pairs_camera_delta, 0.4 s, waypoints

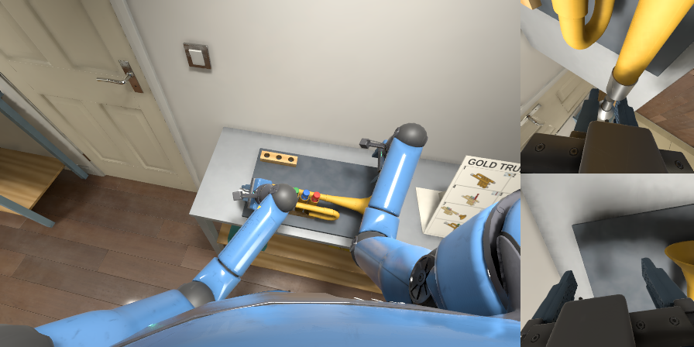R 410 -17 848, 5 35 93, -20 92 -34, 94. L -50 66 818, -49 1 87, -19 98 -12, 25. Base. Camera 831, 0 -54 -84

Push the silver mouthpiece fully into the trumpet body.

R: position x=+0 y=+0 z=+0 | L: position x=+8 y=+5 z=-1 rotation rx=-0.3 ry=-1.6 rz=+1.8 grip=-6 | base forward=+0 left=+0 turn_left=+0.0
